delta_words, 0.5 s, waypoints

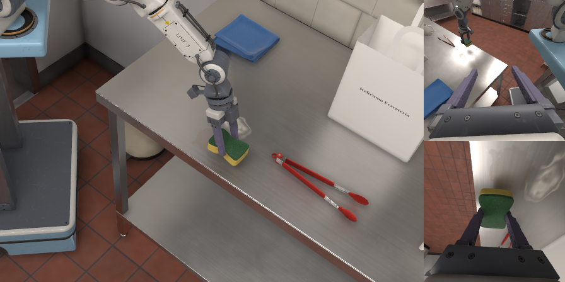R 152 1133 891, 24 95 -19, 61 0 79, 47. L -135 890 1392, 4 48 -87, -99 -7 -9, 80. Camera 1195, 7 78 62, 100 -9 0

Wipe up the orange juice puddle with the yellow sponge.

R up 2 close 1 L right 0
